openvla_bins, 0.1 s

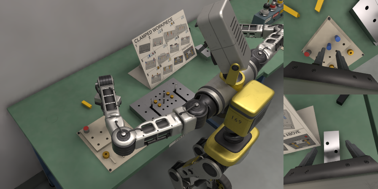R 393 -294 1809, -35 32 88, 72 -51 48, 93. L -151 91 1372, 0 67 74, 94 25 -22, 36. Base. Camera 1185, 1 -68 -74

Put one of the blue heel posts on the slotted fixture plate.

128 128 128 128 128 128 215 127 133 132 128 128 128 82 128 128 128
